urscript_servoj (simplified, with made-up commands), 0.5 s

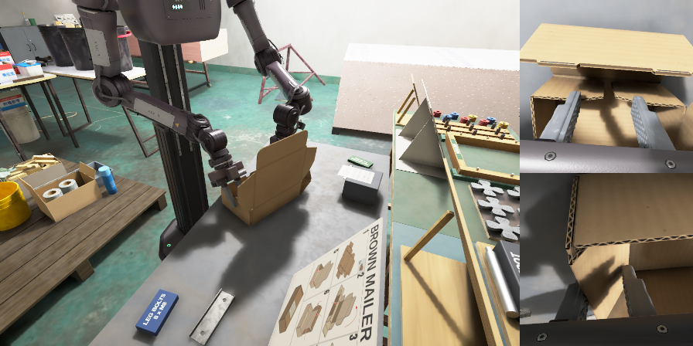R joints -9 7 -35 83 26 -40 17, 435 -96 52, 55 -3 -84, 5 100 0, 31. L joints 20 15 -34 70 -63 -66 -3, 442 121 79, 1 3 -100, 100 -5 1, 51. Torso joints 940. Base. Camera 951 -504 605, -59 58 -56, 70 71 0
right: servoj([-0.1651, 0.1307, -0.6130, 1.4416, 0.4523, -0.7060, 0.2900])
right: rq_move(183)
left: servoj([0.3415, 0.2615, -0.5874, 1.2134, -1.0973, -1.1557, -0.0557])
left: rq_move(137)
set_torso([0.940])
set_base([0.000, 0.000, 0.0000])

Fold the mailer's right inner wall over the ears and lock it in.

right: servoj([-0.1418, 0.1179, -0.5904, 1.3480, 0.4067, -0.6463, 0.3191])
right: rq_move(236)
left: servoj([0.3459, 0.2627, -0.6027, 1.1847, -1.0743, -1.1388, -0.0743])
left: rq_move(134)
set_torso([0.939])
set_base([0.000, 0.000, -0.0003])
